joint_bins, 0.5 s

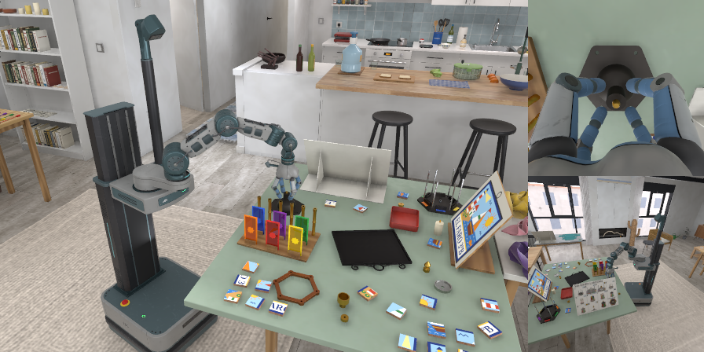R joints -11 -36 49 69 0 62 -14, 556 391 876, 0 0 -100, 48 88 0, 52, tips 0 -35 158, 35 0 158, 0 36 158, -35 0 158. Torso joints 586. Base. Camera 1457 -985 1801, -54 71 -45, 80 60 0

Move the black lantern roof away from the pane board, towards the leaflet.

128 128 129 128 128 127 128 44 128 138 128 117 128 128 128 117 128 139 128 128 128 128 128 128
